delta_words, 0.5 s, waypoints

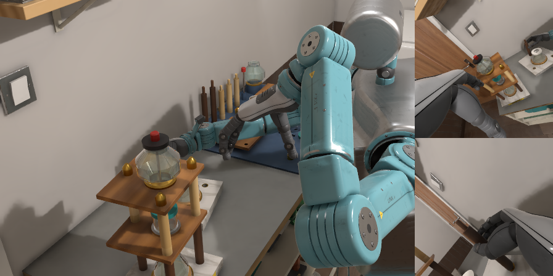R -185 751 1179, -15 0 -99, -99 0 15, 15, tips 15 31 124, 24 61 125, 6 62 125. L 69 477 776, 0 100 0, 99 0 -16, 96, tips 15 12 123, 21 -106 124, 4 -106 125. Base. Camera 878, -3 50 87, 100 6 0

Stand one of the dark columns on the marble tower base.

R down 6 tipaway 0 close 15t501508498i499496498m500496498 L left 1 near 1 B500500500
